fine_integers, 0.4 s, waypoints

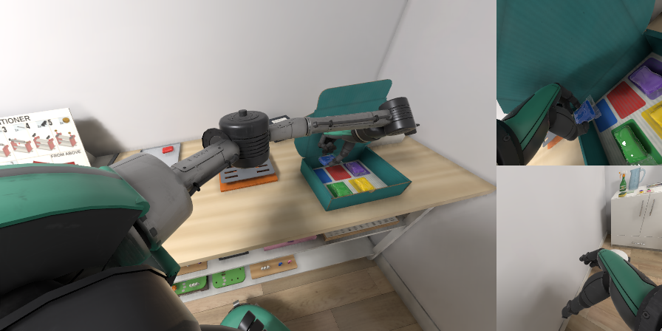R 354 -407 100, 65 -40 -64, -53 -85 -1, 96, tips 15 -12 123, 21 106 124, 4 106 125, -13 107 122, -28 104 102. L 614 124 95, -23 21 -95, -66 -76 -1, 16, tips 15 -24 124, 15 -67 125, 6 -44 73, -10 -41 65, -21 -39 59. Base. Head 38 36. Camera 128 53 473, 55 49 -67, 61 -79 -8
35376,-40695,9990,25575,-7299,11947,9600,1493,-1202,12307,2112,10564,12424,394,10632,12532,-1256,10668,12163,-2814,10436,10223,61382,12409,9499,-28067,10460,4366,1630,1489,-2390,12431,1520,-6673,12531,610,-4368,7296,-963,-4077,6492,-2096,-3917,5861,0,0,0,6570,6285

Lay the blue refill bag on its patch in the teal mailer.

35369,-40693,9996,25570,-7297,11953,9600,1492,-1200,12307,2112,10562,12425,393,10631,12533,-1256,10666,12164,-2814,10435,10224,61486,12593,5088,-28068,10459,4373,1331,1503,-2535,12459,1546,-6465,12503,602,-4386,7309,-966,-4074,6498,-2110,-3923,5829,-1,0,2,6549,6295
